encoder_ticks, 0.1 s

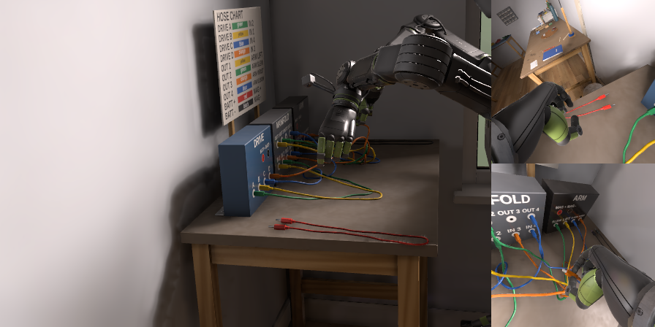R joints 126 34 -113 117 -94 93 -42, 454 -159 131, 11 18 -98, 53 -84 -9, 1, tips 18 35 106, 19 56 108, 7 45 62, -11 43 56, -22 41 51. L joints 128 42 -121 111 -94 104 -27, 469 285 137, 24 0 -97, 1 -100 0, 9, tips 18 -30 106, 18 -65 108, 7 -43 74, -10 -40 66, -22 -39 59. Torso joints 256. Base. Camera 201 1583 504, 32 -91 -26, -95 -31 -7
3477,2440,767,3378,983,3101,1573,1,18,35,106,19,56,108,7,45,62,-11,43,56,-22,41,51,3504,2521,671,3309,977,3229,1746,9,18,-30,106,18,-65,108,7,-43,74,-10,-40,66,-22,-39,59,256,0,0,2048

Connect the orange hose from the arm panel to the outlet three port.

3470,2420,755,3301,1022,3154,1651,0,19,48,98,22,42,99,7,44,63,-10,43,56,-21,41,51,3505,2521,671,3309,977,3229,1746,10,17,-30,106,17,-64,107,7,-43,74,-10,-41,66,-21,-39,59,256,0,0,2048
